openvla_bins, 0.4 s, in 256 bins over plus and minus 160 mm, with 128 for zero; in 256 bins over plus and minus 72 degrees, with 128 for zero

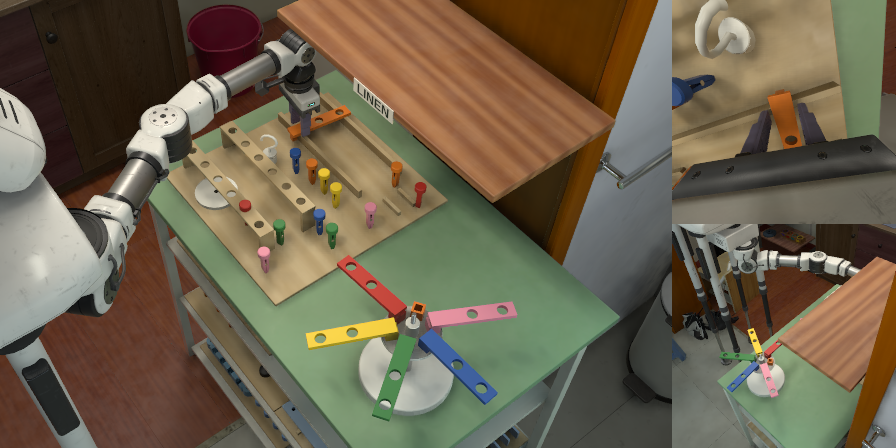R -83 -231 1946, -1 63 77, -51 -67 54, 38. Camera 1411, 1 -63 -77

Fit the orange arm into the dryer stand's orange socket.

128 129 130 128 128 128 1
